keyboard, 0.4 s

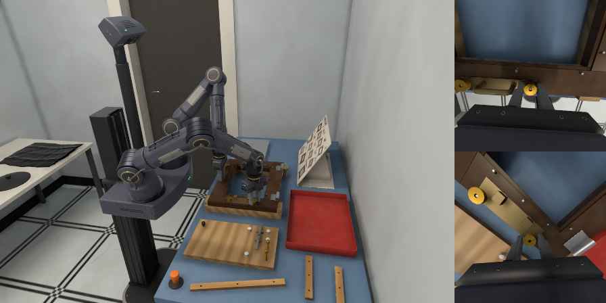R 82 817 1115, 0 100 0, 82 0 58, 31. L -76 818 1335, 0 100 0, -26 0 -97, 27. Base. Camera 907, -2 45 89, 100 5 0

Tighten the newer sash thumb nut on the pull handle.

R> q42 L> q40 z13
